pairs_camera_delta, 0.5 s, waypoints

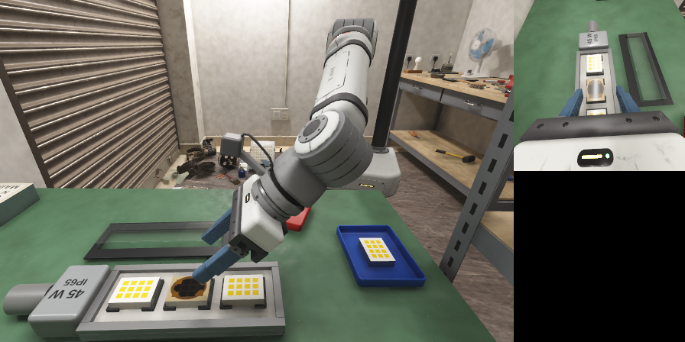R -70 118 370, -71 64 30, -2 -45 89, 63. Base. Camera 362, -1 -90 -44

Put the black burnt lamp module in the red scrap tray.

position x=+9 y=+4 z=-10 rotation rx=-0.2 ry=+0.0 rz=+0.0 | base forward=+0 left=+0 turn_left=+0.0
